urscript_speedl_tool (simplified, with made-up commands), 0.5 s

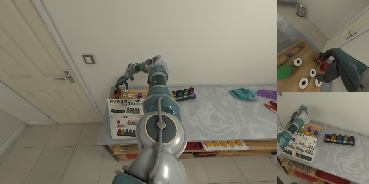R -145 586 629, 0 100 0, -99 0 -17, 56, tips 16 11 125, 23 82 126, 7 82 125, -10 41 66, -22 40 59. Base. Head -70 45. Camera 707, 0 71 71, 100 0 0

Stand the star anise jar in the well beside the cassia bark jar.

speedl(in_tool([0.000, 0.000, 0.000, 0.00, 0.00, 0.00]), a=5)
rq_move(106)
set_thumb([0.000, 0.000, 0.000])
set_index([0.000, 0.000, 0.000])
set_middle([0.000, 0.000, 0.000])
set_ring([0.000, 0.000, 0.000])
set_little([0.000, 0.000, 0.000])
set_base([0.127, 0.052, 0.001])
set_head([0.00, 0.00])
